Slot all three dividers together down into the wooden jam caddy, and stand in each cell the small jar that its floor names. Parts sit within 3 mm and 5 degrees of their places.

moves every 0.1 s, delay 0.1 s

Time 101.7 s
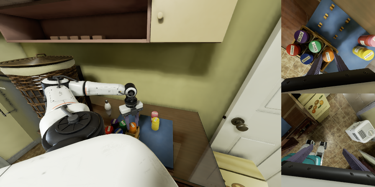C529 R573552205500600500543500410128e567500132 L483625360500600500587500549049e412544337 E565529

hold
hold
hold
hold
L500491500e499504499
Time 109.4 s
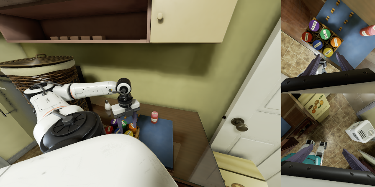C529 R573553205500600500543500410128e568501132 L478605344500600501587499549068e405548329 E565529

L500481500500500500540
L500490500499500501540
L500497500499500501521
L500500500500500500500
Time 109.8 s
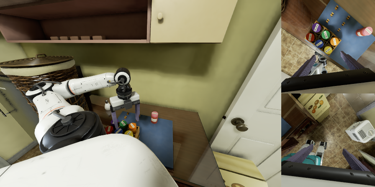C529 R573553205500600500543500410128e568501132 L478600344500600500587500549108e406547330 E565529

hold
hold
hold
hold
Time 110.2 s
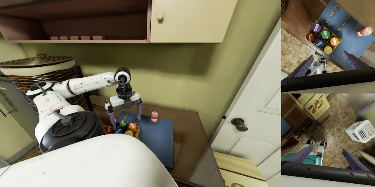C529 R573553205500600500543500410128e567501132 L478600344500600500587500549128e406547330 E565529

hold
hold
hold
hold
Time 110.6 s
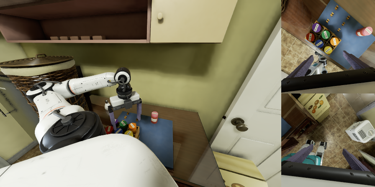C529 R573553205500600500543500410128e567501132 L478600344500600500587500549128e406547330 E565529

hold
hold
hold
hold
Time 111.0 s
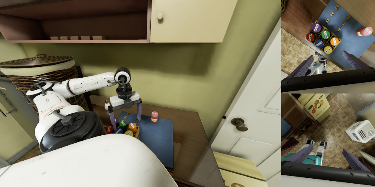C529 R573553205500600500543500410128e567501132 L478600344500600500587500549128e406547330 E565529

done
